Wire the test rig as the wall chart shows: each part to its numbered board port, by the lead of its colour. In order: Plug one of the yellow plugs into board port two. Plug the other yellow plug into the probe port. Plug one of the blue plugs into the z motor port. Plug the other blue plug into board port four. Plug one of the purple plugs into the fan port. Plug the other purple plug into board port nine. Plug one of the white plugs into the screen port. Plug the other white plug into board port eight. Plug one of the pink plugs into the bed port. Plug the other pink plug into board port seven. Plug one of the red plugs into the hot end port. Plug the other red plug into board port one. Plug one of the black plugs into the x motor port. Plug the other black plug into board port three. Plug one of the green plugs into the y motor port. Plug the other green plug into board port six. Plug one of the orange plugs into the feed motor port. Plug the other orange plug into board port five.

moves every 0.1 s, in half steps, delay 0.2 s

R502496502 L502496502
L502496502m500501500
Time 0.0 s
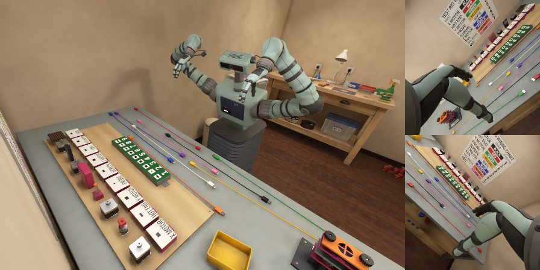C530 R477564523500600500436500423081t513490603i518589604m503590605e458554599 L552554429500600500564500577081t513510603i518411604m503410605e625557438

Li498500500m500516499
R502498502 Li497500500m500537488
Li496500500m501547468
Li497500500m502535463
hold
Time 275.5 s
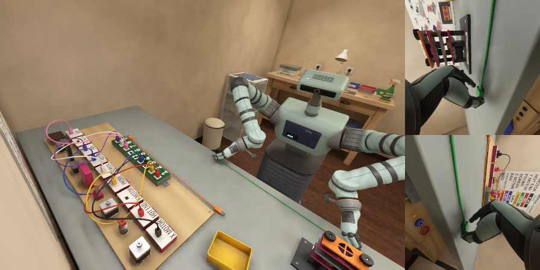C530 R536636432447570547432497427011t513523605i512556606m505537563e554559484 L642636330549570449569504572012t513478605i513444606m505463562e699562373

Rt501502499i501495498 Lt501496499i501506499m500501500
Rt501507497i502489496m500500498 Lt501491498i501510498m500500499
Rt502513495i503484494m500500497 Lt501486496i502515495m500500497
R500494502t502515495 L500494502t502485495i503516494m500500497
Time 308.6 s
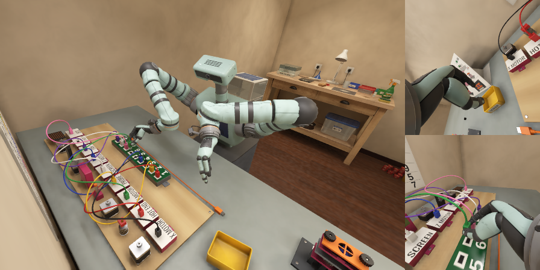C530 R434617418450569448427499569005t514527604i513550605m506538553e442553479 L516594352526590465526528592017t513482604i513440605m505464562e586547386

hold
hold
R500502502500498500500
R502508502502496500500
R502514502502494498500
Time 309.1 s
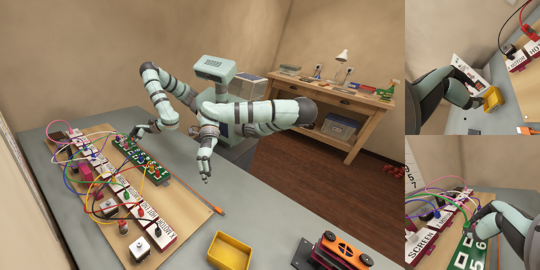C530 R434618418450569447427499568005t514527604i513550605m506538553e442553479 L516594352526590465527528592017t513482604i513440605m505464562e586547386

R502516502500494498500
R500514504
R500510504
R500508502
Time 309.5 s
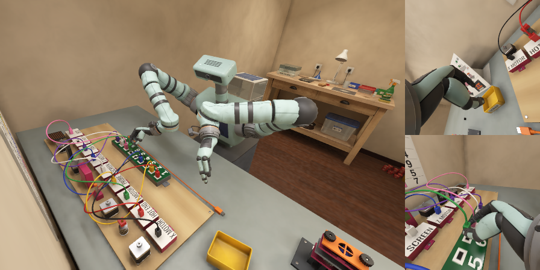C530 R435621418453570446424499565005t514527604i513550605m506538553e440555478 L516594352526590465527528592017t513482604i513440605m505464562e586547386

R500508500500502500500
R500506502t500514495
R500504502
hold
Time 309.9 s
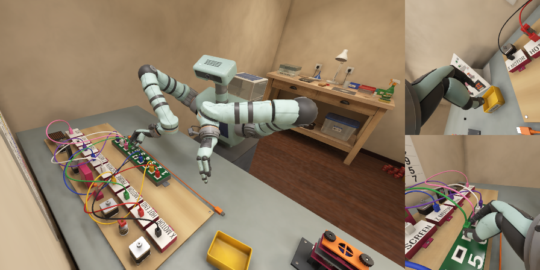C530 R435624418452570447425499566005t514527604i513550605m506538553e440556477 L516594352526590465526528592017t513482604i513440605m505464562e586547386

hold
R500498502513500489500t500518494i503483493
R498494500523502480500t502528487i505473486m500500501
R498494500526502476500t503532484i506469482
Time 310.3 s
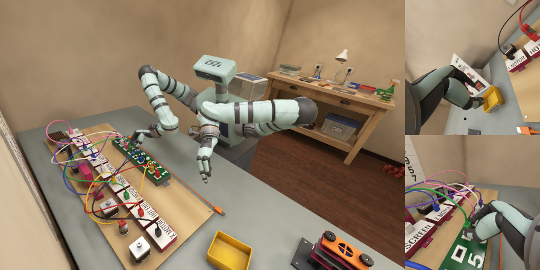C530 R435624418456575452425499566004t514527604i514550605m506538553e440556477 L516594352526590465527528592017t513482604i513440605m505464562e586547386

R498496500526500476500t503533483i506468481
R498498500526500476500t503532483
R498500500524500476500m500500499
R498510500515500485500
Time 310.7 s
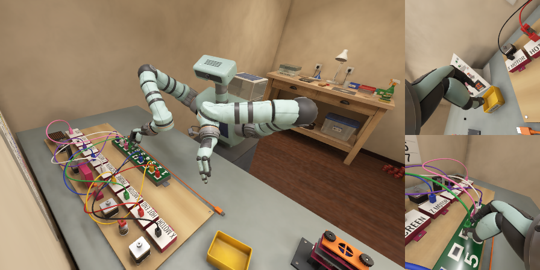C530 R435624418468589466426499567003t514528604i514549605m506538553e440556478 L516594352526590465527528592017t513482604i513440605m505464562e586547386

R500522502
R500526502
R498526502
R498520502
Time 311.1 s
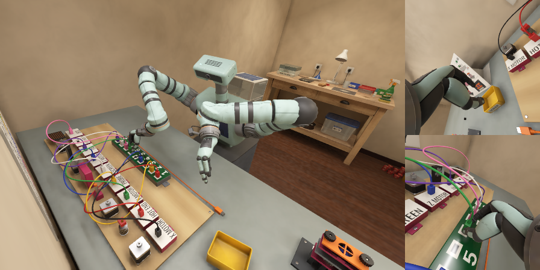C530 R435627418474593473426499567003t514528603i514550605m506538552e439558477 L516594352526590465526528592017t513482604i513440605m505464562e586547386

R498508502
R498500502
R498494502
R498492502
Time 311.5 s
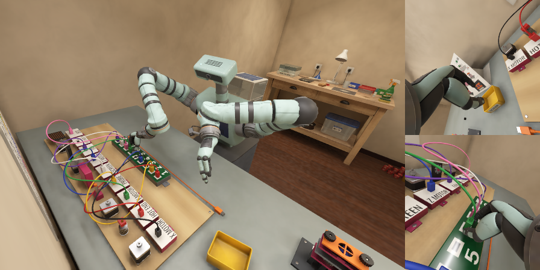C530 R435628418474593473426499567003t513528604i514550605m506538552e439559476 L516594352526590465527528592017t513482604i513440605m505464562e586547386

hold
R500494504
hold
Rt504525489i505474487
R500496504t501509498i501491497
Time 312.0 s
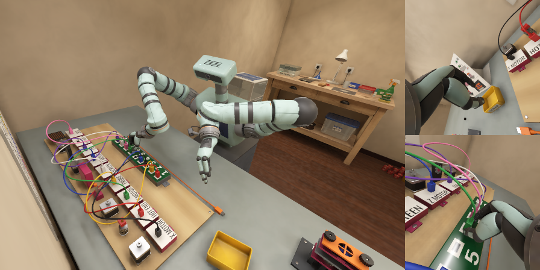C530 R435628418474593473426499567004t513527604i513550605m506538552e439558476 L516594352526590465526528592017t513482604i513440605m505464562e586547386

Rt500499500i500501500
Ri500501500
Rt500499499i500502500
Rt500499500i500502500
Rt500497500i500505500m500500501
Rt500497500i500504500m500500502
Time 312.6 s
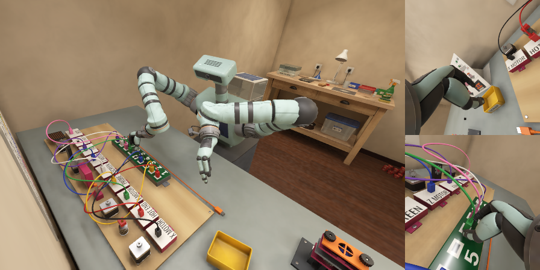C530 R434628418474593473426499567008t512524604i513552606m506538552e439558477 L516594352526590465527528592017t513482604i513440605m505464562e586547386

Rt500498500m500499506
Rm500500505
Rm500500504
Ri499501500m500501503
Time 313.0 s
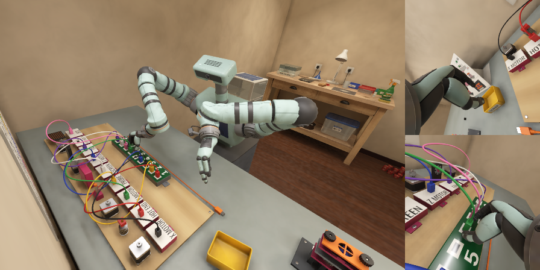C530 R434628418474593473425499567012t512522604i513555605m506537556e439558477 L516594352526590465527528592017t513482604i513440605m505464562e586547386

R500496502i499502500m500500502
R500482500502500496500m500500502
R498468498504498494500
R496460496507498492500m500500501
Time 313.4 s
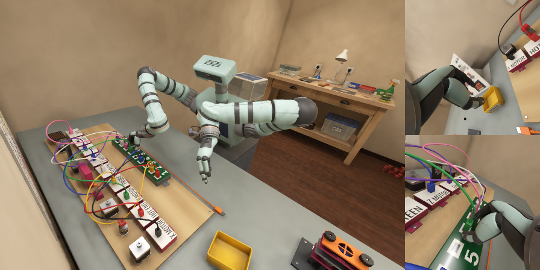C530 R434626417476593474425499566013t512521604i512557605m506537560e440558477 L516594352526590465527528592017t513482604i513440605m505464562e586547386

R496462496507498492500i500499500m500500501
R498476498502498496500
hold
Rm500499501
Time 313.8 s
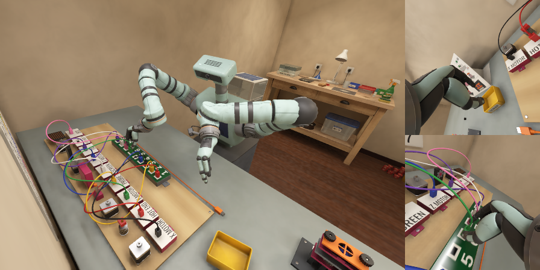C530 R434620416480595477424500565013t512521604i512557605m506537561e441554478 L516594352526590465526528592017t513482604i513440605m505464562e586547386

hold
R502498504t500502501i500496500
Rt500504501i500494500
R502500504i501494500
Rt501506500i501494500
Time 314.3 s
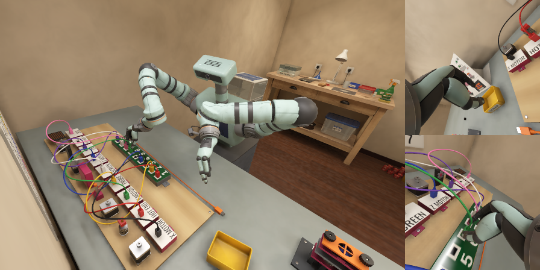C530 R434620416480595477424500565010t512523605i513554606m506536562e441554478 L516594352526590465527528592017t513482604i513440605m505464562e586547386

Rt500506500
R502498502t500504499i500497499
Rt500508497i501491497m500500499
Rt500502500i500499500m499500500
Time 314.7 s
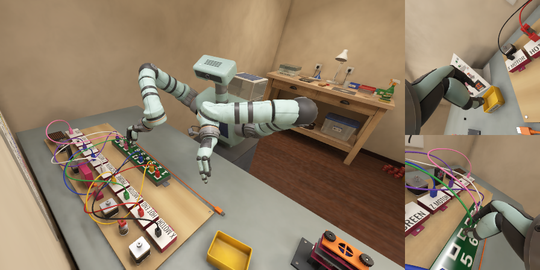C530 R434620416480595477424500565001t513529605i513548606m506536562e441554478 L516594352526590465527528592017t513482604i513440605m505464562e586547386

hold
R500498502t501503499i501495498
R500508502t501511496i502487495m500500498
R500518502t501512496
R500526502t501509497i502490497m500500497
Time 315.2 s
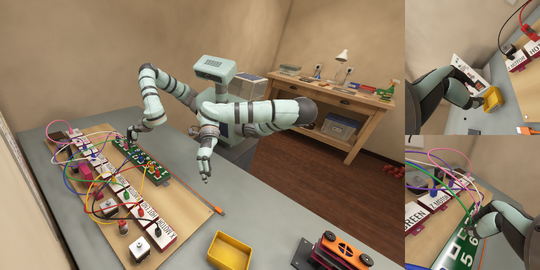C530 R434621416480595476424500565000t513532604i514546605m505536562e441555478 L516594352526590465527528592017t513482604i513440605m505464562e586547386

R498530500t501510497i502489497m500500497
R498530500t500509497
R498528500t500508497i501491497m500500497
R498518498t499506498i500494498e492518493
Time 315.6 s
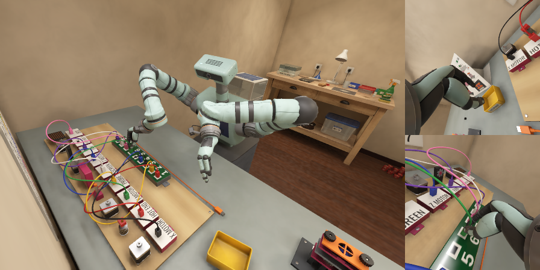C530 R434622417479595475424500565000t514532604i515545605m505537558e440556477 L517594353525590465527528592017t513482604i513440605m505464562e585547386

R500506500t499505499i500496499m500500497
R500504500t499504499i500497499m500501498
Rt499503499i500498499m500501500
Rm500500502
